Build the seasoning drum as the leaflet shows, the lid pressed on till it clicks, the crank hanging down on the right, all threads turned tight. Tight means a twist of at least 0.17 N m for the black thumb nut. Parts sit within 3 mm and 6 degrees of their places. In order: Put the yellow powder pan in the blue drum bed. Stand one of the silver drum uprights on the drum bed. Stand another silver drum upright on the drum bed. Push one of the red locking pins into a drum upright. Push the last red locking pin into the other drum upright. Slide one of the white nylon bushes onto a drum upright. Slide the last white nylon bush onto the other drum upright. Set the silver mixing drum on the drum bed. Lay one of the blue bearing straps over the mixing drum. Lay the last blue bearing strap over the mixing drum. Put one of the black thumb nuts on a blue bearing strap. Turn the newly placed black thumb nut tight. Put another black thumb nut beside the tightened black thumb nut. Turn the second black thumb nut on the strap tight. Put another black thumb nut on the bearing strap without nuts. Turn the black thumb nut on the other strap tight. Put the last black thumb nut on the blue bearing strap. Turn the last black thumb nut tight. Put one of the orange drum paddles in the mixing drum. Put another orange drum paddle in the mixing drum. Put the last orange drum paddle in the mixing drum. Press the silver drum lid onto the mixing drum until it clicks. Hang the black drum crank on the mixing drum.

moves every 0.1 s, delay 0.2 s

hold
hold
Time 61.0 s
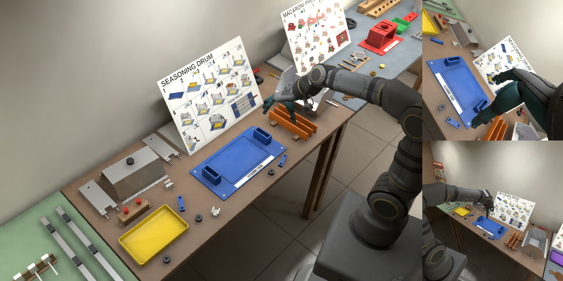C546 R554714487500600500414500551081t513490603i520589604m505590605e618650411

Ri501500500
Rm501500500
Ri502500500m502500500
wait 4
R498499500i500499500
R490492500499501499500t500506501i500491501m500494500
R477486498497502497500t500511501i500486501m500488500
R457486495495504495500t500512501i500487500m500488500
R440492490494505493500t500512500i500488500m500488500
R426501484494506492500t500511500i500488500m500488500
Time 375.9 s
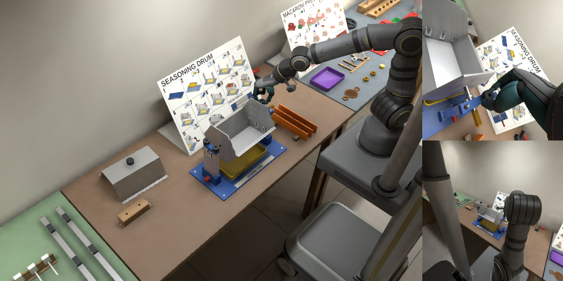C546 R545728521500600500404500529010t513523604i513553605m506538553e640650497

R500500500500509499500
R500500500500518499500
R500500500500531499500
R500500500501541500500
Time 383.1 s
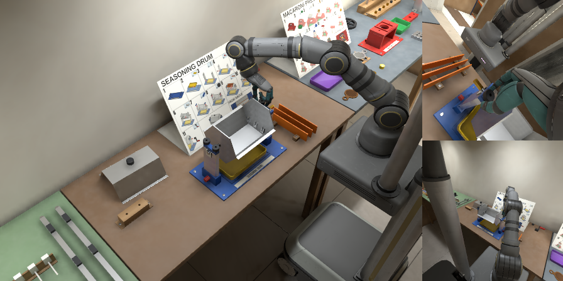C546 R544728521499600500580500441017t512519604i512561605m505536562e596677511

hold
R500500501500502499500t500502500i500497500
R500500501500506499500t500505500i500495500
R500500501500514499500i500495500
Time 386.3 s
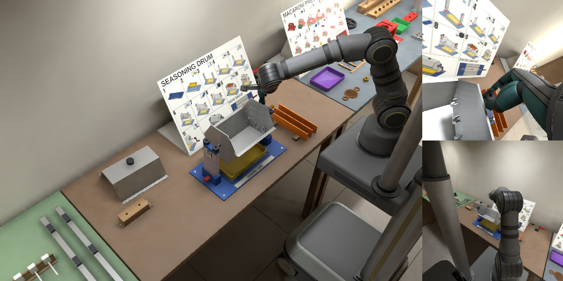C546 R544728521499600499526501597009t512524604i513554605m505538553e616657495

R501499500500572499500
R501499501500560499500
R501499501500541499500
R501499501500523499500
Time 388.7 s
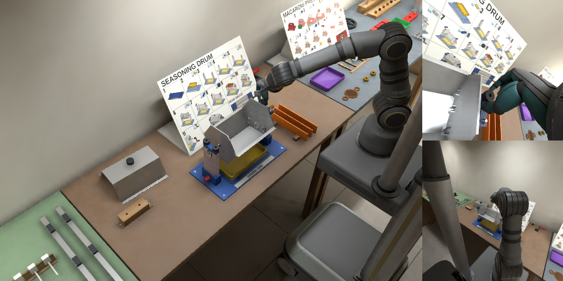C546 R544728521501600499463501593018t512518604i513561606m505536561e629652495

R500498502500451502500
R499498504500455502500
R499499504500456502500
R499498503500456502500
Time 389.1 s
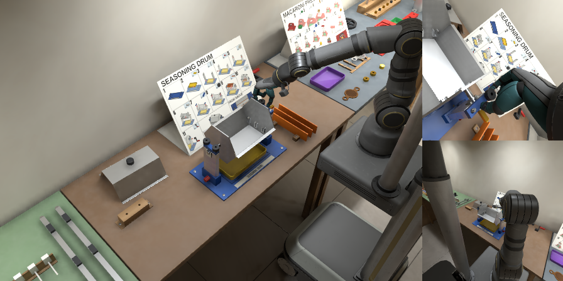C546 R545728520502600499413502549018t512518604i513561606m505536562e639650495

R499498502500455502500
R498498501500447501500
R498498501500437501500
R498498501499427502500
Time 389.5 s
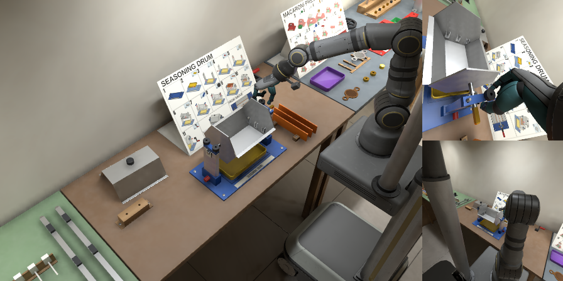C546 R545728521501600500400502505018t512518604i513561606m505537562e638650497

R498498501499422502500
R499499501498419502500
R500500500498419501500
R501501501499419500500i500499499
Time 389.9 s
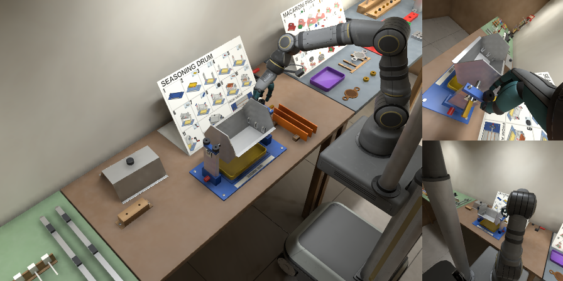C546 R545728521501600501420501440018t512518604i513561606m505537562e627653502

R502501501499419500500
R502500501500419499500
R501500501500420499500
R501500501500428499500
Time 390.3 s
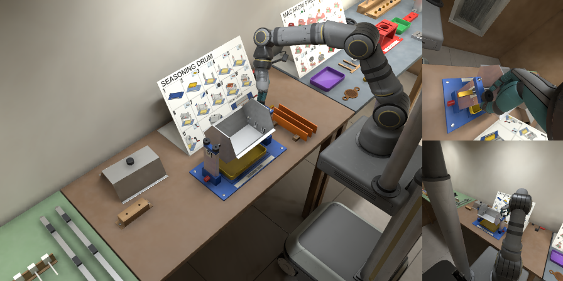C546 R544728520499600500493500400018t512518604i513560605m505537562e611663511

R501500501500440499500
R501499501500458499500
hold
hold
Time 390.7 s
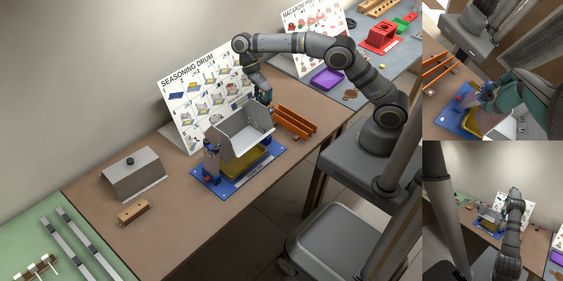C546 R545728521499600499566500425018t512518604i513560605m505537562e599674513

hold
hold
hold
hold
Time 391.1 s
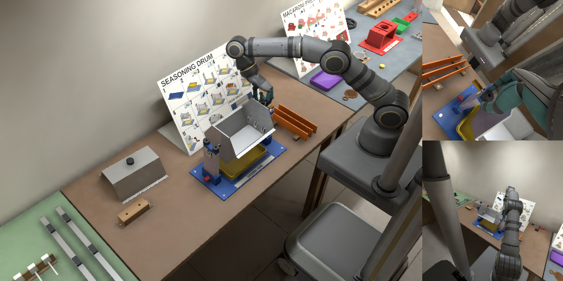C546 R545728521500600499580500440018t512518604i513560605m505537562e596677512

R500500501500502500500t500505500i500497500
R500501501501506500500
R500501501501514500500t500505500i500497500
R501500501500525500500t500504500i500497500
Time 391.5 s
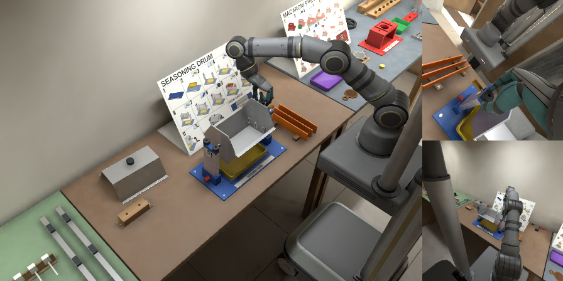C546 R545728521500600500580500440016t512519604i513559605m505537562e596677512

R501500501500542501500t500499500i500497500
R501500501500559501500i500499501
R501499501500571501500t501505499i500497500
R501498501499578500500t502512497i501492498m500500497
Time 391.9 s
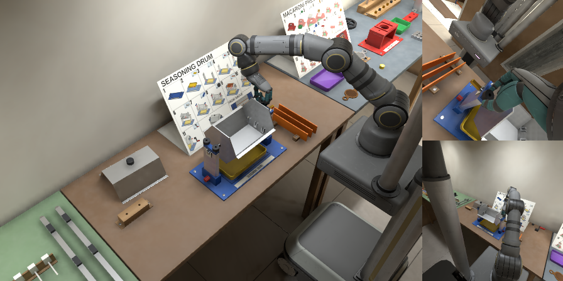C546 R544728521500600500565500424011t512522605i513556605m505537562e598675513

R501498501499580500500t502516496i502487496e548459483
R501498501499581501500m500500497
R501498501499581501500m500500497
R501499501499582501500i501488496
